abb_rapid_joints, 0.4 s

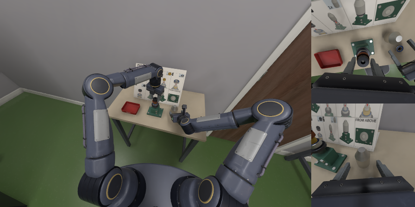R joints 21 52 37 125 25 -52 118, 532 -88 65, 81 19 -56, 23 -97 0, 80. L joints -3 50 29 67 -41 80 -167, 567 75 158, 0 0 -100, -41 -91 0, 45. Torso joints 479. Base. Head 7 48. Camera 52 9 691, 66 8 -75, 12 -99 0
T_ROB_R: MoveAbsJ [21.5,51.9,37.4,125.1,25.2,-52.2,118.0], vmax, fine, tool0;
T_ROB_R: g_MoveTo 80.2;
T_ROB_L: MoveAbsJ [-3.4,50.4,29.3,67.0,-41.0,80.0,-166.9], vmax, fine, tool0;
T_ROB_L: g_MoveTo 44.6;
Set_torso [479.1];
Set_base [0.0,0.0,0.0];
Set_head [7.0,48.2];

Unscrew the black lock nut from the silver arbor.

T_ROB_L: MoveAbsJ [-3.4,50.4,29.3,67.0,-41.0,80.0,-166.8], vmax, fine, tool0;
T_ROB_L: g_MoveTo 22.6;
Set_base [0.0,0.1,0.0];
